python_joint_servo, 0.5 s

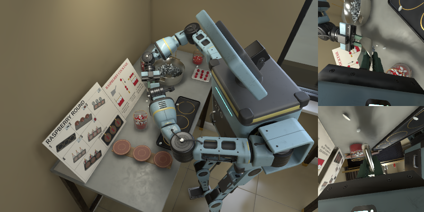R joints 88 89 -101 96 -30 66 74, 344 -404 979, 7 84 -54, -100 9 0, 15. L joints 91 -16 -88 73 85 -45 81, 349 -324 1038, -7 -72 -69, 5 68 -73, 10. Torso joints 498. Base. Camera 542 608 1970, -16 -66 -74, -98 22 1
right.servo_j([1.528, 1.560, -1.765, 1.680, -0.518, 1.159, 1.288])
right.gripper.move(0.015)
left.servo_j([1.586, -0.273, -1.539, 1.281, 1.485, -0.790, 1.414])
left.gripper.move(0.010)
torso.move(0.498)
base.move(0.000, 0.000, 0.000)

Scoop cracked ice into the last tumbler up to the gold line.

right.servo_j([1.528, 1.561, -1.765, 1.681, -0.518, 1.158, 1.289])
right.gripper.move(0.000)
left.servo_j([1.599, -0.246, -1.529, 1.320, 1.484, -0.801, 1.431])
left.gripper.move(0.008)
